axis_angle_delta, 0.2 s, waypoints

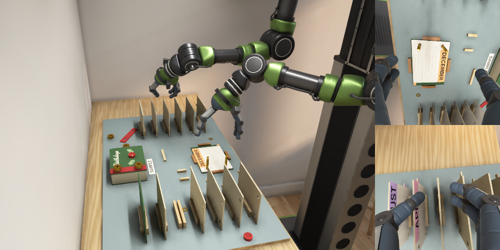R 541 -316 978, 1 -56 -83, -100 0 0, 39, tips 0 -28 146, 12 27 147, -12 27 147. L 419 19 970, 15 1 -99, 99 0 15, 120, tips 0 69 145, 12 -68 147, -12 -68 147. Base. Camera 726 867 1484, -21 -85 -48, -97 23 1

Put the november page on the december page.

right position: 0.0 -0.1 -1.2; gripper: 3.1; thumb: 0.0 0.4 0.0; index: 0.0 -0.5 0.0; middle: 0.0 -0.5 0.0
left position: 0.0 0.0 0.0; gripper: 12.0; thumb: 0.0 0.0 0.0; index: 0.0 -0.1 0.0; middle: 0.0 0.0 0.0
base: 0.0 0.0 0.0
